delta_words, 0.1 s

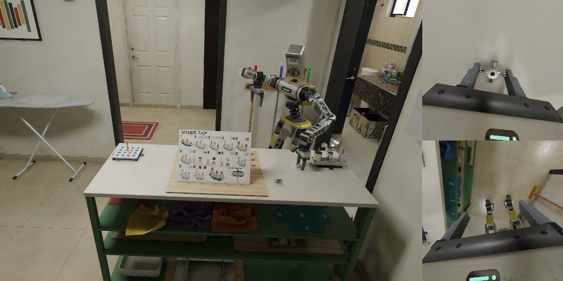R 372 665 2046, 0 100 0, -43 0 90, 110. L 608 914 1519, 0 100 0, -14 0 99, 55. Base. Camera 927, 1 44 90, 100 -3 0

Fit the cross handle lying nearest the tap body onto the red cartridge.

L up 5 close 8
